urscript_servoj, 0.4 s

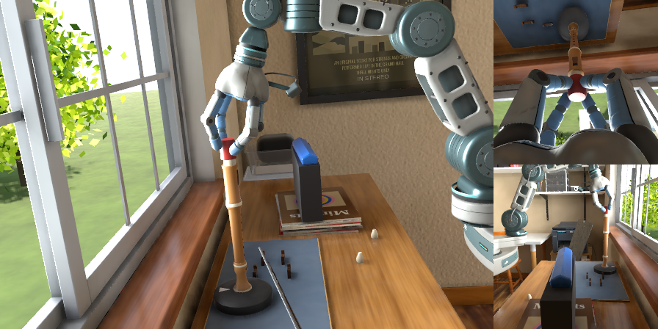R joints -40 38 18 66 1 76 -39, 673 124 354, 34 1 -94, 71 65 26, 26, tips 0 -20 156, 23 0 156, 0 24 156, -21 0 156. Torso joints 577. Base. Camera 524 1025 536, 13 -96 -24, -99 -11 -9
servoj([-0.6998, 0.6596, 0.3210, 1.1504, 0.0167, 1.3255, -0.6837])
rq_move(214)
set_thumb([0.000, -0.020, 0.156])
set_index([0.023, 0.000, 0.156])
set_middle([0.000, 0.024, 0.156])
set_ring([-0.021, 0.000, 0.156])
set_torso([0.577])
set_base([0.000, 0.000, 0.0000])

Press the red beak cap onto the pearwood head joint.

servoj([-0.7100, 0.6772, 0.3164, 1.2046, 0.0053, 1.2758, -0.6797])
rq_move(237)
set_thumb([0.000, 0.005, 0.141])
set_index([-0.019, 0.002, 0.124])
set_middle([0.002, -0.020, 0.123])
set_ring([0.019, 0.003, 0.127])
set_base([0.000, 0.000, 0.0001])
